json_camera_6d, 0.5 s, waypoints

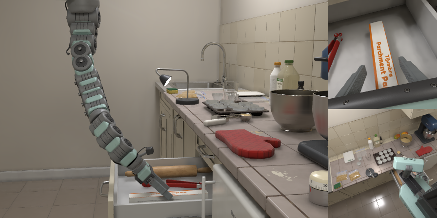R 13 326 1489, 71 68 20, 12 16 -98, 77. Base. Camera 1236, -1 -99 -16
{"arm": {"position": [0.013, 0.326, 1.489], "rotation": [0.697, -0.716, -0.031, 0.120, 0.159, -0.980], "gripper": 0.077}, "base": [0.000, 0.000, 0.000]}

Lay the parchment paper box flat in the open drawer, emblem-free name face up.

{"arm": {"position": [-0.034, 0.238, 1.468], "rotation": [0.693, -0.720, -0.038, 0.118, 0.165, -0.979], "gripper": 0.083}, "base": [0.000, 0.000, 0.000]}
